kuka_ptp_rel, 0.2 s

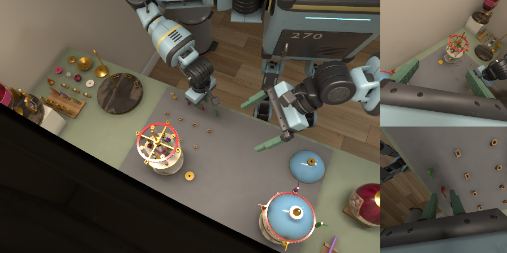R joints 96 92 -103 140 71 -74 -5, 265 -379 74, 0 0 -100, 83 -56 0, 29. L joints 123 4 -87 88 -91 46 -160, 477 -208 367, 26 -72 -64, -94 -34 0, 110. Torso joints 467. Base. Camera 791 -258 1051, -39 -14 -91, -14 99 -9

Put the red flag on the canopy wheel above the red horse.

R: PTP_REL {A1 -1.35, A2 -0.77, A3 -0.98, A4 -0.72, A5 -1.81, A6 1.57, A7 0.38}
L: PTP_REL {A1 -0.01, A2 -0.02, A3 0.01, A4 -0.05, A5 0.02, A6 0.01, A7 -0.04}
